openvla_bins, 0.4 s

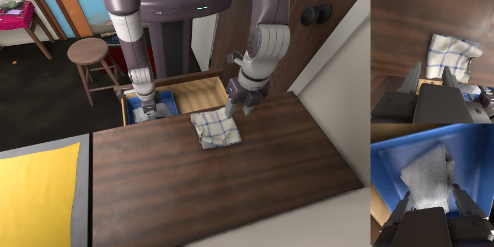R -141 -44 731, -2 50 87, 25 84 -48, 86. L 160 -36 532, -2 55 84, -97 18 -14, 49. Base. Camera 643, 2 -51 -86

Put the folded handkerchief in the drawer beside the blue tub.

129 97 76 128 128 128 234 129 136 142 130 122 132 133 128 128 128
